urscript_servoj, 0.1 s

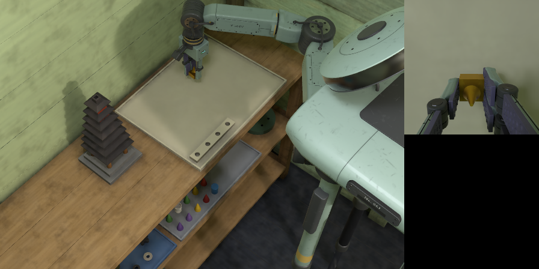R joints 56 93 -86 96 -87 93 -51, 755 -77 831, 0 0 -100, 100 0 0, 25. Torso joints 612. Base. Camera -179 793 2247, 42 -41 -81, -70 -71 -1
servoj([0.9814, 1.6256, -1.5044, 1.6698, -1.5120, 1.6275, -0.8824])
rq_move(201)
set_torso([0.612])
set_base([0.000, 0.000, 0.0000])

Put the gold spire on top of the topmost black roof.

servoj([0.9029, 1.6767, -1.4603, 1.6719, -1.4507, 1.6718, -0.8084])
rq_move(221)
set_base([0.000, 0.000, -0.0001])
